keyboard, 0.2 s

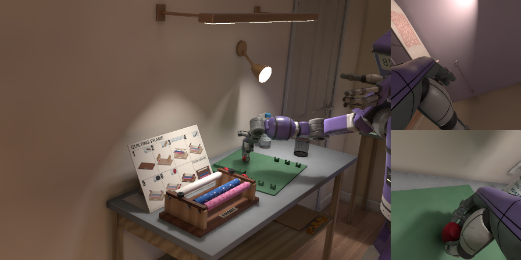R 292 769 1998, 0 100 0, -8 0 100, 30, tips 15 24 124, 24 69 125, 6 68 125, -10 40 61. L 423 216 1138, -98 0 19, 18 -28 94, 96, tips 15 12 123, 21 -106 124, 4 -106 125, -13 -107 122. Base. Camera 805, 1 30 95, 100 -4 0

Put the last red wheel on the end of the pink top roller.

R> r18 x15 middle 0 -1 0 ring 0 0 -2
